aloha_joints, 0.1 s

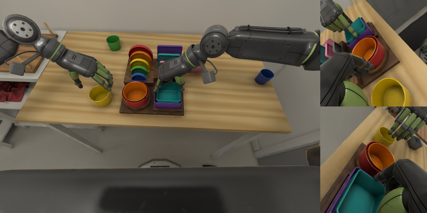R joints 91 41 -98 112 102 -47 -23, 396 -35 84, -1 2 -100, 5 100 2, 59, tips 16 -5 125, 15 94 127, 6 45 62, -10 43 56, -22 42 51. L joints 69 65 -67 104 115 -76 -61, 405 237 98, 0 -1 -100, 9 100 -1, 93, tips 15 7 124, 21 -102 125, 4 -101 125, -12 -102 121, -28 -101 104. Torso joints 407. Base. Head -1 61. Camera 89 0 508, 49 -1 -87, -1 -100 0
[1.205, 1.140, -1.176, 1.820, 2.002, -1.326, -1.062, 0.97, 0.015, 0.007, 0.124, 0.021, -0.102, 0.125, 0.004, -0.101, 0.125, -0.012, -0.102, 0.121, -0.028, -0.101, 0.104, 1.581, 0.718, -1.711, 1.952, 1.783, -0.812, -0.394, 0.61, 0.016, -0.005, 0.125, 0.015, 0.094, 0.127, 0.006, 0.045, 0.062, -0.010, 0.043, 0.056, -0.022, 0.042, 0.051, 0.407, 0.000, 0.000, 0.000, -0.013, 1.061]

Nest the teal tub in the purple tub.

[1.205, 1.140, -1.176, 1.820, 2.002, -1.326, -1.062, 0.97, 0.015, 0.007, 0.124, 0.021, -0.102, 0.126, 0.004, -0.101, 0.125, -0.012, -0.102, 0.121, -0.028, -0.101, 0.104, 1.577, 0.715, -1.712, 1.949, 1.779, -0.810, -0.395, 0.48, 0.015, -0.006, 0.125, 0.015, 0.095, 0.127, 0.006, 0.045, 0.062, -0.010, 0.043, 0.056, -0.022, 0.042, 0.052, 0.407, 0.000, 0.000, 0.000, -0.011, 1.060]
